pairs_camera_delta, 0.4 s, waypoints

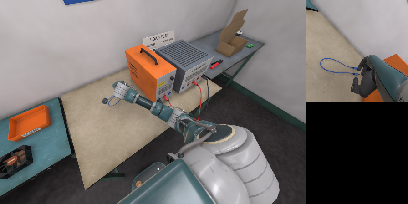R -227 -67 733, 2 31 95, -58 -77 26, 12, tips 17 28 107, 18 66 108, 6 44 75, -10 40 66, -21 39 60. Base. Head -32 55. Camera 679, 0 -58 -82

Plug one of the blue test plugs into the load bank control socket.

position x=-21 y=-9 z=+13 rotation rx=+9.9 ry=+2.8 rz=-13.9 grip=-1 thumb thumb_x=+0 thumb_y=+0 thumb_z=+0 index index_x=+0 index_y=+0 index_z=+0 middle middle_x=+0 middle_y=+0 middle_z=+0 ring ring_x=+0 ring_y=+0 ring_z=+1 little little_x=+0 little_y=-1 little_z=+0 | base forward=+0 left=+0 turn_left=+0.0
